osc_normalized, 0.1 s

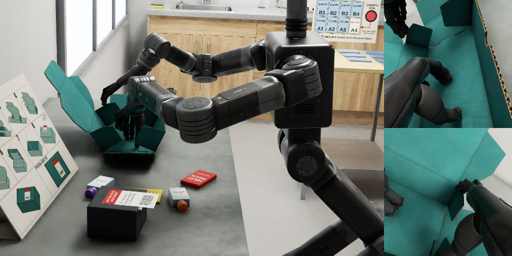R 530 -130 935, -9 19 -98, 100 3 -9, 96, tips 15 -36 107, 21 129 107, 4 131 107, -12 130 105, -30 124 84. L 500 19 867, 1 0 -100, -43 90 0, 53, tips 15 -13 124, 23 -81 125, 7 -81 125, -10 -40 66, -22 -39 59. Base. Camera 332 1827 1490, -1 -95 -30, -100 -1 4

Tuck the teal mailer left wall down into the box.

[0.008, -0.002, 0.000, 0.000, 0.000, 0.000, -1.00, 0.000, 0.000, 0.000, 0.000, 0.000, 0.000, 0.000, 0.000, 0.000, 0.000, 0.000, 0.000, 0.000, 0.000, 0.000, 0.000, 0.000, 0.000, 0.000, 0.000, 0.000, -0.18, 0.000, 0.000, 0.000, 0.000, 0.000, 0.000, 0.000, 0.000, 0.000, 0.000, 0.000, 0.000, 0.000, 0.000, 0.000, 0.000, 0.000, 0.000]
